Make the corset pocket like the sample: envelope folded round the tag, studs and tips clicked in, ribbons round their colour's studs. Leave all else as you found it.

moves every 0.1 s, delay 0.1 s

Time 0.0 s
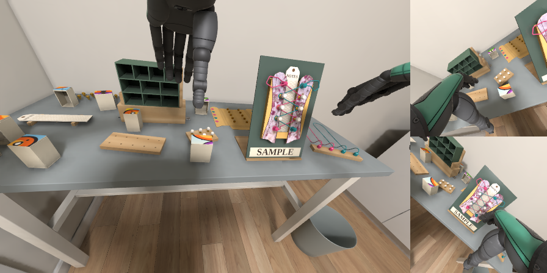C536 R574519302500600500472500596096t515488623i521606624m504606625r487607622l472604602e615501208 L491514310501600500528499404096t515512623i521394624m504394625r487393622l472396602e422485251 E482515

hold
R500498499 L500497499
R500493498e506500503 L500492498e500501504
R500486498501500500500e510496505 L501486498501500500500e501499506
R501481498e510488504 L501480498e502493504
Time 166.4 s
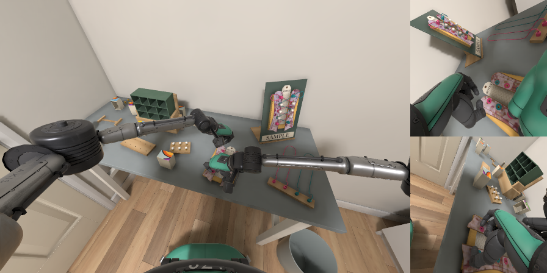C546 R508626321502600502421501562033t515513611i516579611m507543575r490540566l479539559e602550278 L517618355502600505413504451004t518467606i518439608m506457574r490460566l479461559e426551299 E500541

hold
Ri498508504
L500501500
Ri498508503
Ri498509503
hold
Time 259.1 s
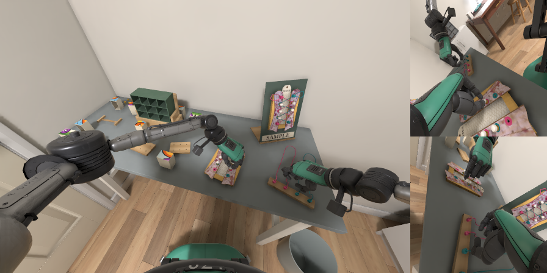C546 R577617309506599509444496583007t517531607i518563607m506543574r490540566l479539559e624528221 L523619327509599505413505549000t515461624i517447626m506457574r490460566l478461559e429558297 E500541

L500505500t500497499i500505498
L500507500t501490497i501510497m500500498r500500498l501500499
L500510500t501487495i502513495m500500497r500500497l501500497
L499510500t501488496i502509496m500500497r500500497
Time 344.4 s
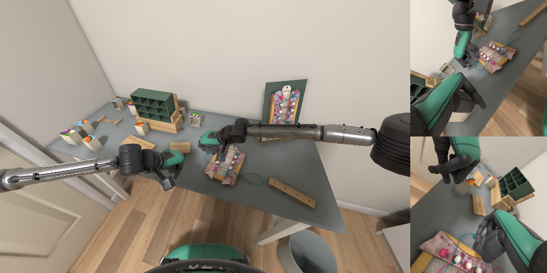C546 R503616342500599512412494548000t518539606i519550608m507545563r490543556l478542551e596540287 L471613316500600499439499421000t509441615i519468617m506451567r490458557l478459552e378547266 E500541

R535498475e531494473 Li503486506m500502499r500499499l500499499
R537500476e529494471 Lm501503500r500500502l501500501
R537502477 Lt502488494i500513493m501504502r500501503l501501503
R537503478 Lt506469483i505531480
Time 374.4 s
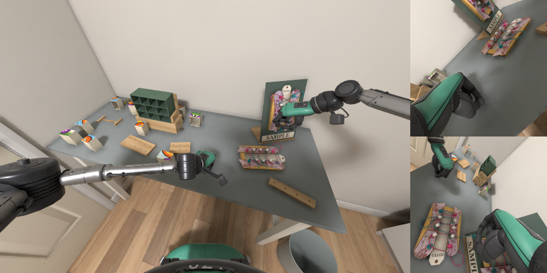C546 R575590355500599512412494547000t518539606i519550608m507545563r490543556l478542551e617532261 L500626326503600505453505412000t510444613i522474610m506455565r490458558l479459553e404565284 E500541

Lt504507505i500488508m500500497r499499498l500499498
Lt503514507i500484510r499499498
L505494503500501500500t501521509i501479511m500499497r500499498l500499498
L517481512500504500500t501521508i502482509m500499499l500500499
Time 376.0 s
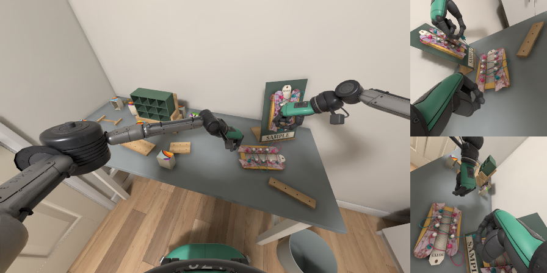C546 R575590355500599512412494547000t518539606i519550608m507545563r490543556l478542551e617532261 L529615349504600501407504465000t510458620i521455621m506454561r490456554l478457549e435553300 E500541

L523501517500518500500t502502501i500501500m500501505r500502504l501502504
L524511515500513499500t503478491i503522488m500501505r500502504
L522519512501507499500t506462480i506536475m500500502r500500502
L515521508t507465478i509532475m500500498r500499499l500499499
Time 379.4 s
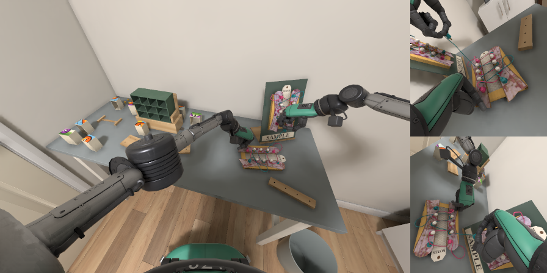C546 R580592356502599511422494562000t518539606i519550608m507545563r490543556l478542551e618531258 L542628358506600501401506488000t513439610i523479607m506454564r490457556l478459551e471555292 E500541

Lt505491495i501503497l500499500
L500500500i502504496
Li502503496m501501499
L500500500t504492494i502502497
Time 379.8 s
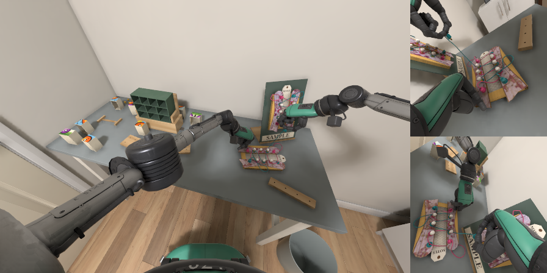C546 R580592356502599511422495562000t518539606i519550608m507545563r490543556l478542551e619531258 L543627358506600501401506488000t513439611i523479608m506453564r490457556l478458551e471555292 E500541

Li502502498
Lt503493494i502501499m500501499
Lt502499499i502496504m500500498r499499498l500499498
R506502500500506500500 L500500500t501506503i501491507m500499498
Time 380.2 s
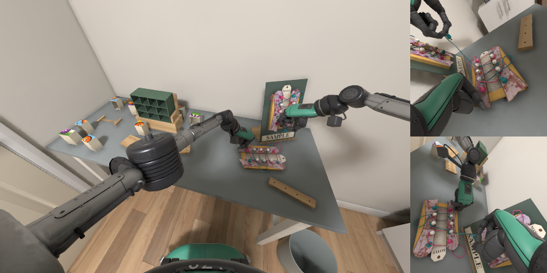C546 R580592356502599511422495562000t518539606i519550608m507545563r490543556l478542551e618531258 L542628358506600500401506488000t513439610i523478608m506453564r490457556l478458550e471555292 E500541

R518506501500519500500 L499501500t500512507i498487510m500499498r500499498
R525510501500526500500 Lt500517509i500481513m500499498r500499498l500499498
R523511499501524500500 Lt502505504i501492506m500502499r500500499l500501500
R519513497501520499500 Lt505489494i505507493m500503500r500500501l501501502
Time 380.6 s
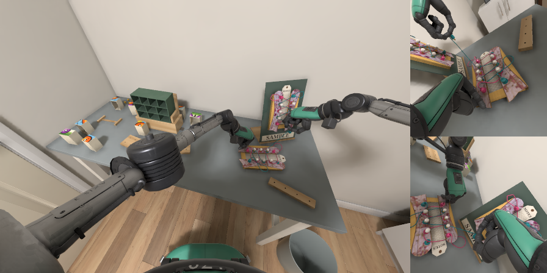C546 R589596356505599510444494583000t518539606i519550608m507545563r490543556l478542551e620531253 L543627358506600501401506488000t511445613i521472613m506452562r490456554l477457548e472554292 E500541

R517514496500519499500 Lt506485491i506511489
R516514495500519500500 Li504509492
R515513494500518500500 Lt506491495i502504497r500500501
R513513490500518500500 L500501499t505492496i501501500
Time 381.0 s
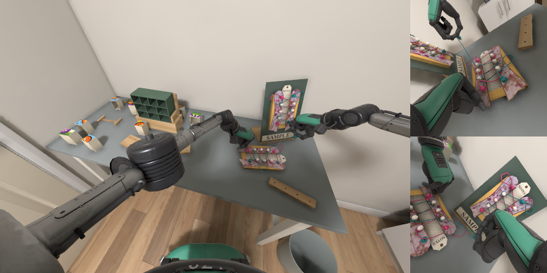C546 R596602354508599508469495595000t518539606i519550608m507545563r490543556l478542551e622532249 L542628358506600500401506487000t513439610i523479606m506453562r490456555l478458550e472555292 E500541

R510512484500519500500 Li501502499
R509510480500518500500 Li501503498
R508507478500517500500 Lt506491497i501504497
R509502478500514500500 Lt505493497i501502498m500501500r500500499
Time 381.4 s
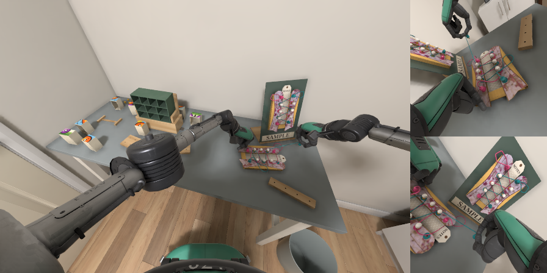C546 R600606346510599506495495600000t518539606i519550608m507545563r490543556l478542551e623532243 L542628358506600501401506487000t513439610i523479608m506453562r490456556l478458551e472555292 E500541

R512497479500508500500 Lt504499501i500497503m500500499r499499498l500499498
R514492481500504500500 Lt503505504i499491507m500499498
R514490483 Lt502512507i498485510r500499498
R513490483 Li498488508m500501498r500499498l500500499
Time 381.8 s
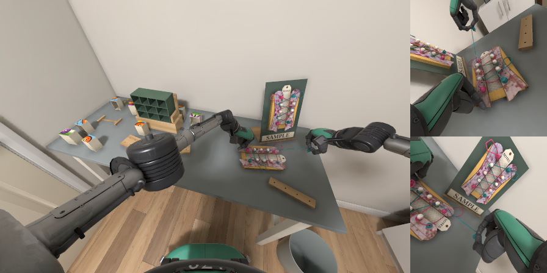C546 R605604337510599505503494600000t518539606i519550608m507545563r490543556l478542551e624532233 L542627358506600501401506488000t512440612i520475611m506452562r490456554l478457549e472555292 E500541

R513490483 Lt504497499i504503498m500502500r500500501l500501501
R514489483500501500500 Lt507489493i509510491
R513489483e499501477 Li505509491m500502501r500501501l501501502
R513490483499501500500e499502477 Lt506490495i501506494
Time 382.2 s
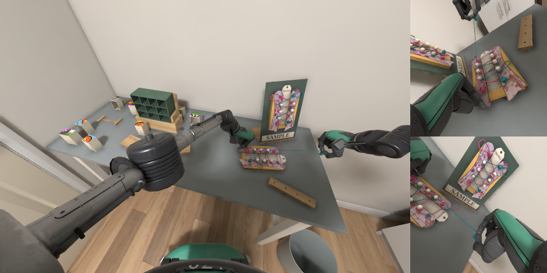C546 R611599330510599505504494600000t518539606i519550608m507545563r490543556l478542551e624531223 L542628358506600501401506488000t513439610i523479607m506453562r490456555l477458550e471555292 E500541

R514490482499501500500e497502478 Li500503498
R514489482 Lt505492497e501499499
R514490483500501500500
R511492486 Li501504496
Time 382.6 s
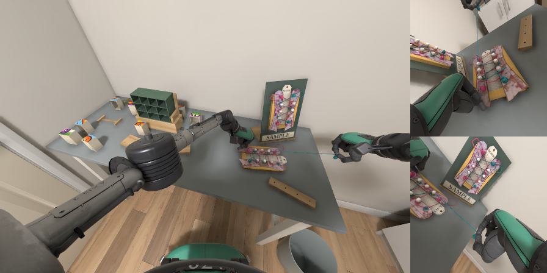C546 R616595322510599505505494600000t518539606i519550608m507545563r490543556l478542551e622531214 L542627358506600501401506488000t513439611i522479608m506453562r490457555l478458550e471555292 E500541

R505496493 Lt505491495
Lt506493496i501503497m500502500r500499500
R500500501 Lt504499500i500496503m500500499r500499498l500499499
Lt502506504i499491507m500499498l500499498
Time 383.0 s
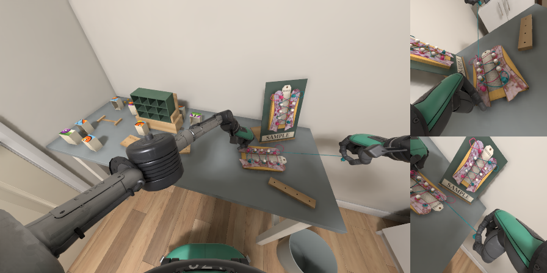C546 R618594320510599505506495600000t518539606i519550608m507545563r490543556l478542551e622531211 L542627358506600501401506488000t513439611i523478608m506453562r490456555l478458550e471555292 E500541

Lt501513507i498485510r500499498
Lt501519510i498480513r500499498l500499498
Lt501526511i500475514m500500498
Lt503521510i504482511m500503500r499500501l501501502
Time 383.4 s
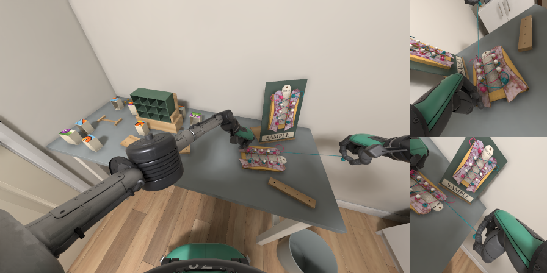C546 R618594320510599505506495600000t518539606i519550608m507545563r490543556l478542551e622531212 L543627358506600501401506488000t511444613i518471614m506452561r490456553l477456548e471555292 E500541

Lt504502502i504498501m500503503r500501504l501502504
Lt506485492i506513489r500501504l501502504
Lt507482489i505516486r500501502
Lt507485491i504513489m501500500r500500499l501500500
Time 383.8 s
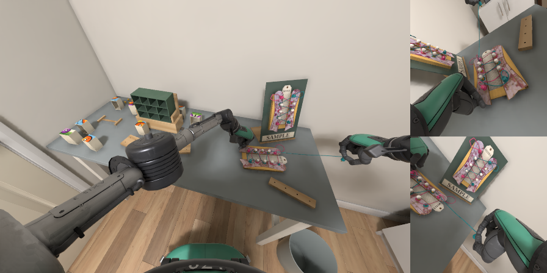C546 R618594320511599505506495600000t518539606i519550608m507545563r490543556l478542551e622531211 L542627358506600501401506488000t512440611i523478608m506454563r490457557l478459552e471555292 E500541

Lt506490495i502505496
Li500502498m500501500l500499499
hold
Li501503497
hold
Lt505495499i500499501m500500499r499499498l500500499
Lt504502502i499493506m500499498l500499498
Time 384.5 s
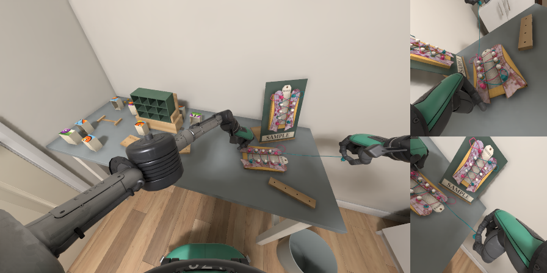C546 R618594320510599505506495600000t518539606i519550608m507545563r490543556l478542551e622531211 L542627358506600501401506488000t513439611i523479607m506453563r490457556l478458551e471555292 E500541

Lt502508505i498488509r500499498
Lt502515508i498483511m500499498r500499498l500499498
Lt501522510i497478513r500499498
Lt501526511i498475514m500502499r500499500l500500501
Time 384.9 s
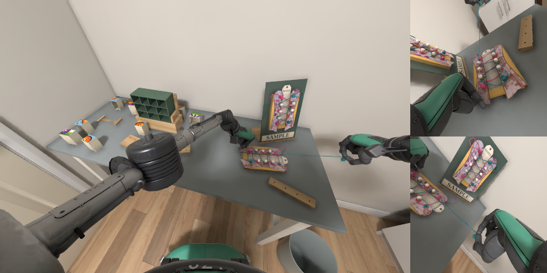C546 R618594320510599505506495600000t518539606i519550608m507545563r490543556l478542551e622531211 L543627358506600501401506488000t512441612i520472613m506452562r490456553l477457548e471555292 E500541

Lt502520509i500484509m500504501r500501503l501502503
Lt504501502i503501499m500503503r500502505l502502504
Lt507486492i506516485r500501503
Lt507482489i505518483m500500501
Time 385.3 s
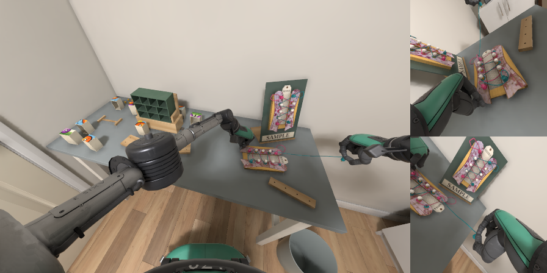C546 R618594320511599505506495600000t518539606i519550608m507545563r490543556l478542551e622531212 L542627358506600501401506488000t511445614i521470615m506455564r490458557l478459551e471555292 E500541

Lt507484491i504513488r500499499l500500499
Lt506489494i501504497m500500499
Lt506491496i500501500
Lr500500499
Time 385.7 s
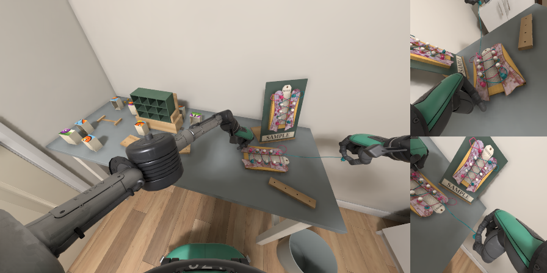C546 R618594320510599505506495600000t518539606i519550608m507545563r490543556l478542551e622531211 L542627358506600501401506487000t513439611i523479608m506453563r490457557l478459551e471555292 E500541

Li501503497
Lt505493497i501502498r499499499l500499499
Lt504499500i500496503m500500498r499499498
Lt503505504i499490508m500499498l500499498
Lt502512507i498485511r500499498l500499498
Lt502519509i498481512m500499498r500499498
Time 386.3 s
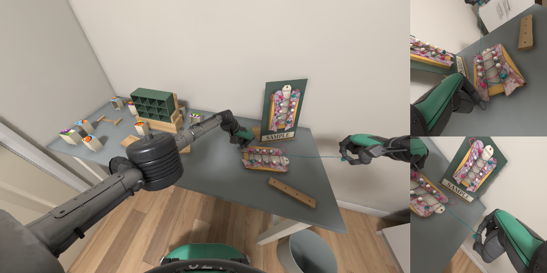C546 R618594320510599505506495600000t518539606i519550608m507545563r490543556l478542551e622531211 L542627358506600501401506488000t512440611i522476611m506452563r489456554l478457549e471555292 E500541

Lt501526511i500476514m500500498r500499498l500499499
Lt502527511i503478511m500503499r500500501l500501502
Lt502511505i502496502m500504502r500501504l501502504
R502499500 Lt505493497i505514489m500503504
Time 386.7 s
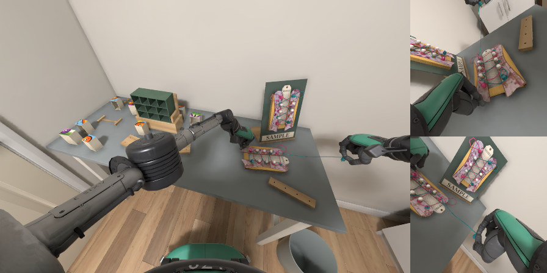C546 R618594320511599505506495600000t518539606i519550608m507545563r490543556l478542551e622531212 L543627358506600501401506488000t511446614i519464619m506453562r490456554l477457549e471554292 E500541

R504498499 Lt507482489i508524477m500501502
R505498498 Lt507483491i508519481r500500499
R505498497 Li505513488m500500499l500500499
R504498498 Lt507490495i501502500
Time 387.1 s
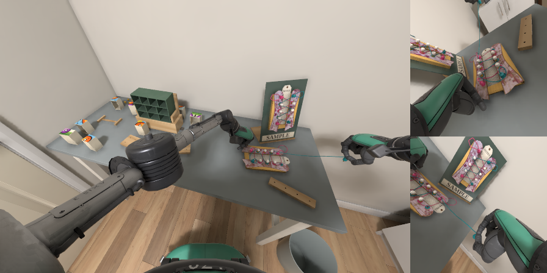C546 R619593319511599505506495600000t518539606i519550608m507545563r490543556l478542551e622531210 L542628358506600501401506488000t512439610i524481605m506454564r490457557l478459552e471555292 E500541

Lm500501499
R500500500 Lt506490496i501506495l501499500
R500500500 L500500500500500500500t505491495i502507493
Li503507493
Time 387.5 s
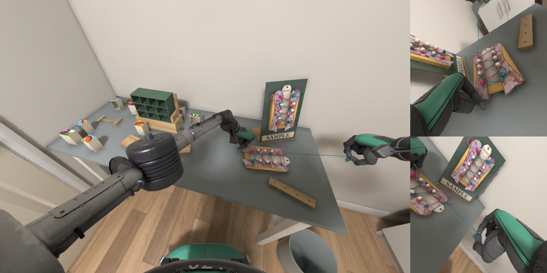C546 R620593319510599505506495600000t518539606i519550608m507545563r490543556l478542551e622531210 L542627358506600501401506488000t513439611i523478609m506453564r490457556l478458551e471555292 E500541

Lt505491494i503506494m500501499
Lt504491494i502504496
Li503504497
Lt504493495i503503498
Lt502499499i502498502m500500498r500499498l499499498
Lt501505503i501493505m500499498
Lt501511506i499488508r500499498
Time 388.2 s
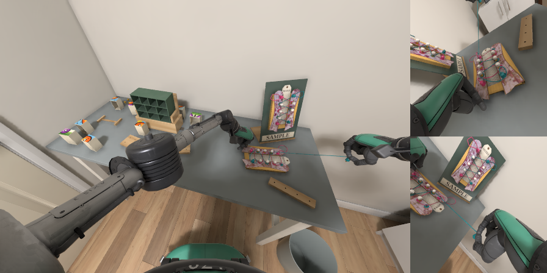C546 R620593319510599505506495600000t518539606i519550608m507545563r490543556l478542551e621531210 L542627358506600501401506488000t512440610i522477610m506452563r490456555l477457549e471555292 E500541

Lt500518509i500482512m501499498r500499498l500499498
Lt500524510i499476514m501500498
Lt500525510i500477512m500502499r499500500l501501501
Lt500514507i503492504m500504502r500501504l502502504
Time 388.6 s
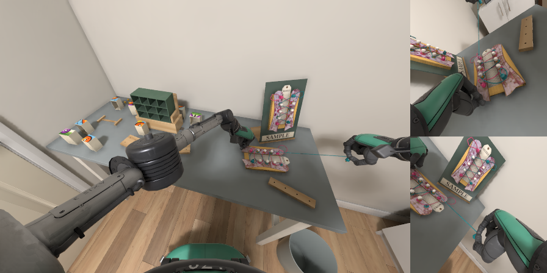C546 R620593319510599505506495600000t518539606i519550608m507545563r490543556l478542551e621531210 L543627358506600501401506488000t511448614i520464620m507452562r490456553l477457548e471554292 E500541

Lt503496499i506510492m500503504l502502505
Lt506480488i508524478m500502502l501501503
Lt507480488i508523479l500500501
Lt508483490i505514488m500500499r500500499l500500499
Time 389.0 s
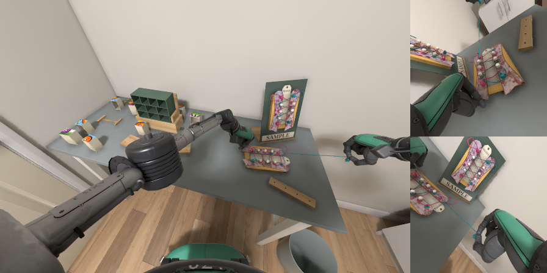C546 R620593319511599505506495600000t518539606i519550608m507545563r490543556l478542551e622531210 L542627358506600501401506488000t511441611i523480606m506455564r490457557l478459552e471555292 E500541

Lt507488494i501502500m500500499
Lt507489495
Li501503497m500501499r499500499
Li502506495
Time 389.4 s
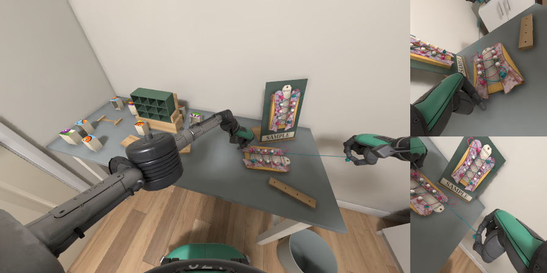C546 R620593319510599505506495600000t518539606i519550608m507545563r490543556l478542551e621531210 L542627358506600501401506487000t512439611i523478609m506453565r490457556l478459551e471555292 E500541

Lt505493496i501503498m500500498r500499498l500499499
Lt504499500i501497503m500499498r500499498l500499498
Lt503505504i500492506r500499498
Lt502512507i499486509m500499498r500499498l500499498
Lt501519509i498481511m500500498r500499498
Lt501526510i500476513l500499499
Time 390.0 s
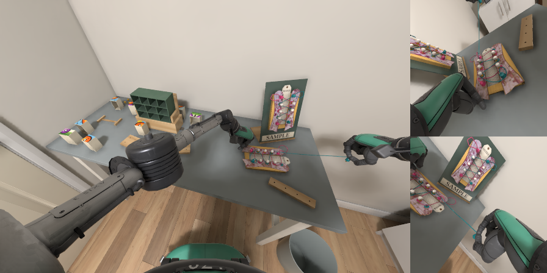C546 R620593319510599505506495600000t518539606i519550608m507545563r490543556l478542551e621531210 L542627358506600501401506488000t511441612i517472613m506451563r490456554l478457549e471555292 E500541

Lt501524510i502482509m500503500r500500502l501501502
Lt502513507i501495503m500504502r500501504l501502504
Lt504495499i504512492m500503503r500502505l501502504
Lt507481489i507526478r500501502
